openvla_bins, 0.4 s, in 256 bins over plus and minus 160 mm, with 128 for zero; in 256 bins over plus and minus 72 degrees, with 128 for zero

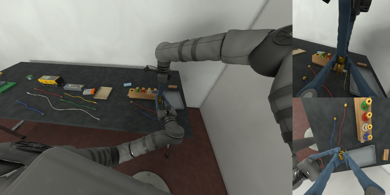R 88 -28 627, 0 70 72, 14 -71 69, 12. L 90 0 646, -19 -70 69, 98 -13 13, 24. Camera 628, 0 -70 -72

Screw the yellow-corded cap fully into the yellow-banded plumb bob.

128 128 128 128 128 128 0 129 128 128 128 128 128 81
